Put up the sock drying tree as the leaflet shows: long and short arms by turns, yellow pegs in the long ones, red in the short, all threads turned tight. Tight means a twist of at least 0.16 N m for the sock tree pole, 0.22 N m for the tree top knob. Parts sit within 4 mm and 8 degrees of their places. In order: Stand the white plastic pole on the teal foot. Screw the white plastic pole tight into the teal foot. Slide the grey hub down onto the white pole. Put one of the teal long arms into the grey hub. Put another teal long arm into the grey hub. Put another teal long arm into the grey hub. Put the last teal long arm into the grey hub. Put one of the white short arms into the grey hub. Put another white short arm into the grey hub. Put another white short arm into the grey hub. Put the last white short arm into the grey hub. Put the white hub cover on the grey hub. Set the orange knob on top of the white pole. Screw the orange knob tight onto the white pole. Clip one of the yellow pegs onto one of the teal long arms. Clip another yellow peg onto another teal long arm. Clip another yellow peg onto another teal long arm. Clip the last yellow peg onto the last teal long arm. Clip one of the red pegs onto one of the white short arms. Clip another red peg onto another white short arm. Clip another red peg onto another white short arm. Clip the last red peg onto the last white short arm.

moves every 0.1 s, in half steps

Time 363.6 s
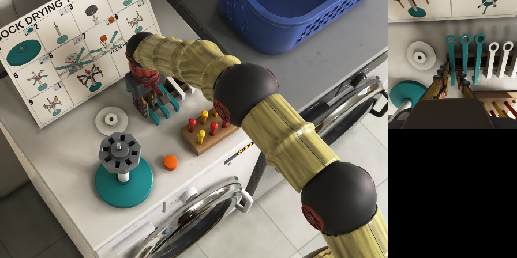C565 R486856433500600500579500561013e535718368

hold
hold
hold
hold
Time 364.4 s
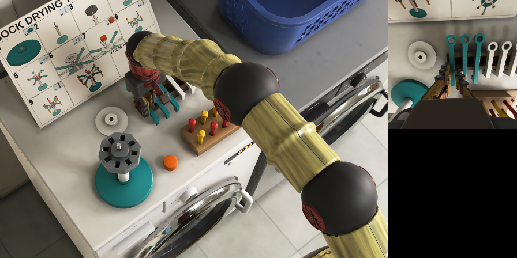C565 R486853433500600500579500561011e535717368

R498412496
R499398492500500500500
R491390485
R486388477
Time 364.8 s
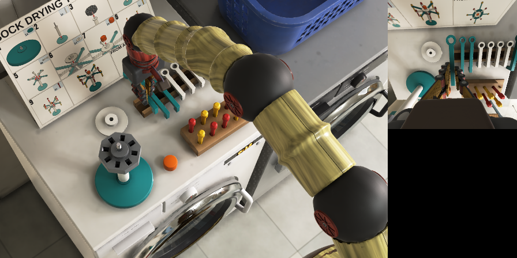C565 R485833431499600500579501561011e537703363

R474384464
R465380451
R454384437
R447396424
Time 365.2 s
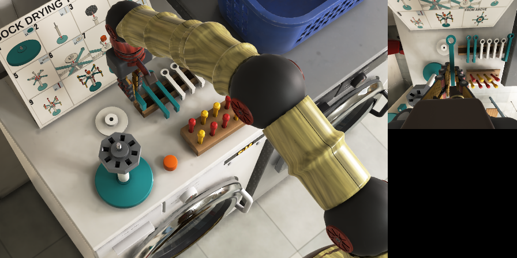C565 R478810420499600501579500561011e538687353

R436424409
R431452403
R438484411
R453504430
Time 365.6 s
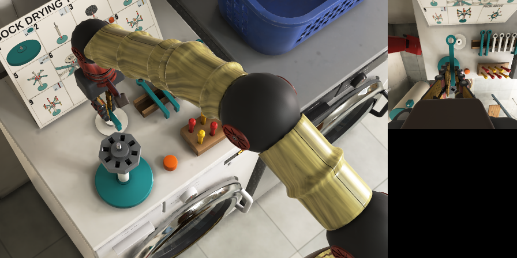C565 R464802402500600500579500561011e533679342

R473516458
R489514481
R500508494
hold
